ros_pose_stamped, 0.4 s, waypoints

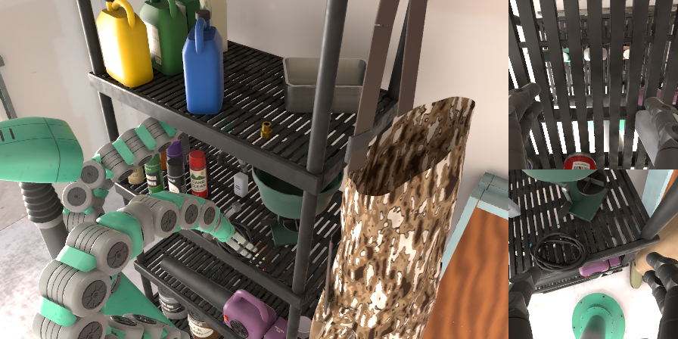R 363 -159 203, 58 1 -81, -12 -99 -10, 121, tips 0 -70 146, 12 68 147, -12 68 147. L 717 222 49, 0 0 -100, 1 -100 0, 121, tips 0 70 146, 12 -68 147, -12 -68 147. Camera -226 -771 1111, 58 54 -61, 69 -72 2
right_pose: {position: {x: 0.3630, y: -0.1588, z: 0.2027}, orientation: {x: -0.949, y: 0.073, z: -0.306, w: 0.029}}
right_gripper: {position: 0.1212}
right_thumb: {thumb_x: 0.0000, thumb_y: -0.0699, thumb_z: 0.1460}
right_index: {index_x: 0.0115, index_y: 0.0684, index_z: 0.1472}
right_middle: {middle_x: -0.0115, middle_y: 0.0684, middle_z: 0.1472}
left_pose: {position: {x: 0.7166, y: 0.2223, z: 0.0488}, orientation: {x: -1.000, y: -0.006, z: 0.000, w: 0.000}}
left_gripper: {position: 0.1206}
left_thumb: {thumb_x: 0.0000, thumb_y: 0.0696, thumb_z: 0.1459}
left_index: {index_x: 0.0115, index_y: -0.0682, index_z: 0.1470}
left_middle: {middle_x: -0.0115, middle_y: -0.0682, middle_z: 0.1470}

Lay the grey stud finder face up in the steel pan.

right_pose: {position: {x: 0.4077, y: -0.1064, z: 0.1893}, orientation: {x: -0.944, y: 0.028, z: -0.328, w: 0.026}}
right_gripper: {position: 0.0916}
right_thumb: {thumb_x: 0.0000, thumb_y: -0.0565, thumb_z: 0.1458}
right_index: {index_x: 0.0115, index_y: 0.0503, index_z: 0.1469}
right_middle: {middle_x: -0.0115, middle_y: 0.0502, middle_z: 0.1469}
left_pose: {position: {x: 0.7124, y: 0.2816, z: 0.0453}, orientation: {x: -0.999, y: -0.050, z: 0.000, w: 0.000}}
left_gripper: {position: 0.0915}
left_thumb: {thumb_x: 0.0000, thumb_y: 0.0565, thumb_z: 0.1458}
left_index: {index_x: 0.0115, index_y: -0.0501, index_z: 0.1469}
left_middle: {middle_x: -0.0115, middle_y: -0.0501, middle_z: 0.1469}
